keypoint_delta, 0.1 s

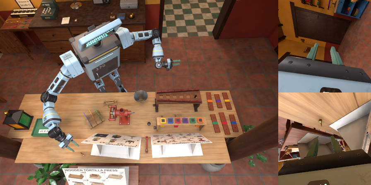R -588 1336 291, 57 72 -41, 59 -1 80, 40. L 336 1272 1105, 99 -2 12, 2 100 2, 42. Base. Camera 1454, -4 86 51, 100 5 0

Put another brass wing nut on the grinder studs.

R503527494496499497497500496 L500500500 B500500500
